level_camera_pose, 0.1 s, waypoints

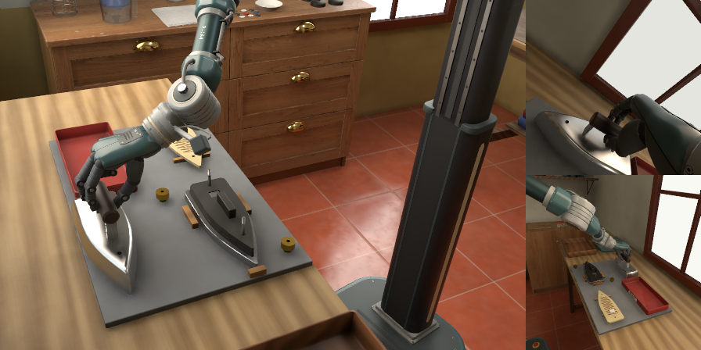R -235 563 744, -31 94 -14, -85 -34 -41, 22, tips 15 29 124, 24 65 125, 6 66 125, -10 43 56, -22 42 51. Base. Camera 669, 3 55 83, 100 -5 0
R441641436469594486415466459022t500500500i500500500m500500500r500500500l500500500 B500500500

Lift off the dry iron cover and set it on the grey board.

R441641436469594486415466459007t502526491i498487496m499487495
